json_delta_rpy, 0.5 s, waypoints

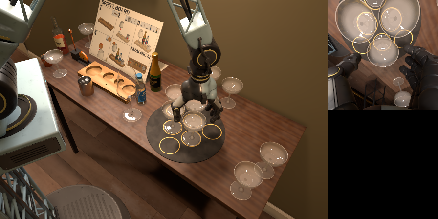R 610 -86 151, 2 1 -100, 96 -29 2, 110, tips 0 -67 176, 30 56 178, 0 66 178, -30 57 178. Base. Camera 223 -586 832, 32 61 -72, 89 -46 0

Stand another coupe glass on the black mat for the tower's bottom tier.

{"arm": {"position": {"x": 48.5, "y": -69.2, "z": 32.5}, "rotation": {"roll": 0.2, "pitch": 0.4, "yaw": 18.1}, "thumb": {"thumb_x": 0.0, "thumb_y": 0.2, "thumb_z": -0.2}, "index": {"index_x": 0.0, "index_y": -0.2, "index_z": -0.1}, "middle": {"middle_x": 0.0, "middle_y": -0.6, "middle_z": 0.5}, "ring": {"ring_x": 0.0, "ring_y": -0.4, "ring_z": 0.0}}}
